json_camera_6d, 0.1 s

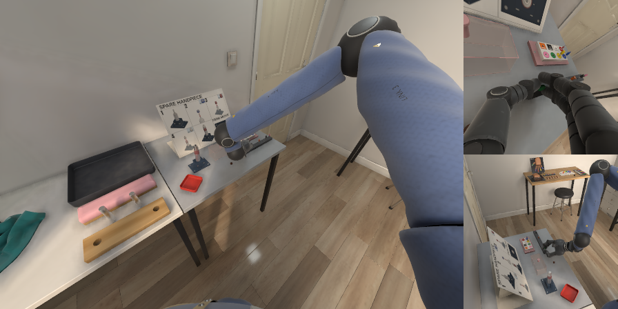R 62 -39 881, 17 -10 98, 83 -52 -20, 0, tips 0 -11 175, 15 4 176, -15 12 178. Base. Camera 597, 0 -75 -66
{"arm": {"position": [0.062, -0.039, 0.881], "rotation": [-0.524, -0.852, 0.007, 0.834, -0.515, -0.198], "gripper": 0.000, "thumb": [0.000, -0.011, 0.175], "index": [0.015, 0.004, 0.176], "middle": [-0.015, 0.012, 0.178]}, "base": [0.000, 0.000, 0.000]}

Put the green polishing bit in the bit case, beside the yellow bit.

{"arm": {"position": [0.062, -0.039, 0.880], "rotation": [-0.524, -0.852, 0.007, 0.834, -0.515, -0.198], "gripper": 0.000, "thumb": [0.000, -0.003, 0.172], "index": [0.015, 0.001, 0.174], "middle": [-0.015, 0.002, 0.174]}, "base": [0.000, 0.000, 0.000]}
